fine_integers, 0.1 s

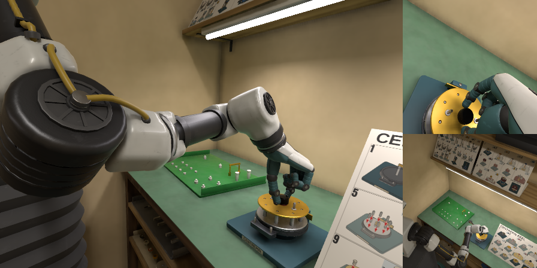R 425 -490 97, 0 0 -100, 86 -50 0, 14, tips 7 26 124, 23 66 125, 7 45 70, -10 42 62, -21 41 55. Base. Camera -58 -657 323, 74 64 -19, 66 -75 4
42483,-49015,9722,27223,15656,32,1374,747,2647,12441,2324,6562,12525,696,4481,6990,-1019,4173,6222,-2143,4064,5531,0,0,0

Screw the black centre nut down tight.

42522,-49025,9717,27222,15657,42,356,-4,3410,12446,3026,5844,12522,695,4476,6905,-1029,4168,6197,-2104,4069,5525,-1,4,0
